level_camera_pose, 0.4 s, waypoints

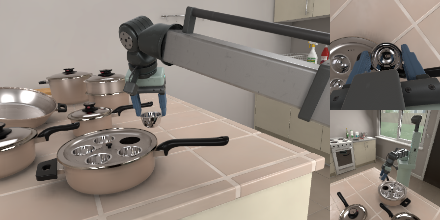R -49 173 655, 5 91 40, 99 0 -12, 61. Camera 1233, -2 26 97, 100 6 0
R488543414505591540599500488061

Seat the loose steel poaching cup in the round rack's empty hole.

R473547411514592538593501463051
